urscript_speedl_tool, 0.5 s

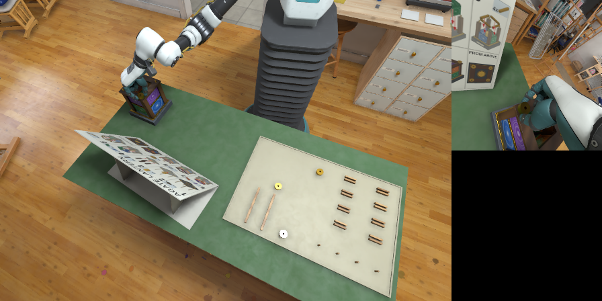R -362 653 602, -2 100 1, -95 -1 -31, 9, tips 10 29 125, 20 62 125, 7 45 74, -10 41 66, -21 40 60. Base. Camera 823, -3 88 47, 100 4 0

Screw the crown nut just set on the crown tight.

speedl(in_tool([0.000, 0.000, 0.000, 0.00, 0.00, 0.00]), a=5)
rq_move(210)
set_thumb([-0.007, -0.037, 0.006])
set_index([-0.005, 0.036, 0.008])
set_middle([0.000, 0.000, 0.000])
set_ring([0.000, 0.000, 0.000])
set_little([0.000, 0.000, 0.000])
set_base([0.000, 0.000, 0.000])
